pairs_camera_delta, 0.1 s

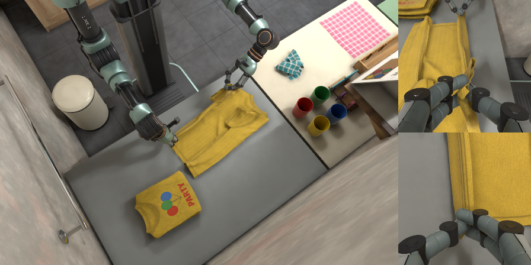R -114 17 1201, 21 15 97, 61 75 -25, 0, tips 0 -3 142, 12 -2 143, -12 6 145. L 118 -188 1202, -59 67 45, -57 -74 36, 0, tips 0 5 146, 12 -4 147, -12 -4 148. Base. Camera 1197, 1 -33 -94

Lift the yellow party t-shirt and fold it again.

R: position x=+5 y=+4 z=-3 rotation rx=+1.3 ry=-1.0 rz=-0.2 thumb thumb_x=+0 thumb_y=+17 thumb_z=-10 index index_x=+0 index_y=-9 index_z=-5 middle middle_x=+0 middle_y=-17 middle_z=-8 | L: position x=+12 y=+14 z=-7 rotation rx=+3.3 ry=-5.3 rz=+0.3 thumb thumb_x=+0 thumb_y=-27 thumb_z=-17 index index_x=+0 index_y=+20 index_z=-11 middle middle_x=+0 middle_y=+22 middle_z=-12
